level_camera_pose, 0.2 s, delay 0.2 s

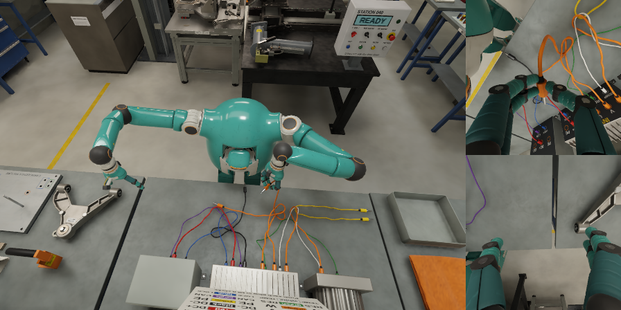R -488 896 495, 0 100 1, -100 0 7, 126, tips 0 -75 146, 12 74 147, -12 74 147. L 163 903 502, -9 99 -5, 56 1 -83, 8, tips 0 11 145, 12 -15 146, -12 -14 146. Base. Camera 1972, 0 80 60, 100 0 0
R378724374500600501400500507126t500500500i500500500m500500500 L541726375491599495556501417008t500500500i500500500m500500500 B500500500

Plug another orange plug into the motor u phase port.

R378724374499600501400499507126 L568724372492600494571501430001t500478488i500518492m500518492
